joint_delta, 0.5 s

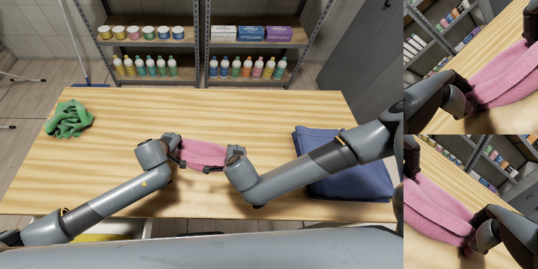R joints 58 53 -116 123 4 -77 133, 400 -123 824, 1 1 -100, 97 -26 1, 9, tips 18 39 121, 25 64 124, 6 65 124, -14 59 121. L joints 8 38 -56 111 -2 -58 54, 457 78 823, 0 -1 -100, -96 27 -1, 9, tips 18 -39 121, 25 -64 125, 6 -65 124, -14 -60 121. Torso joints 748. Base. Head -3 58. Camera 118 -4 1488, 53 -3 -85, -5 -100 0

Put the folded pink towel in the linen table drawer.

R627489403545550511573491t503522490i499483494m500492497r500499500 L505511507539520465492491t502478490i499518494m500508497r500502500 T499 B500500500 E500499
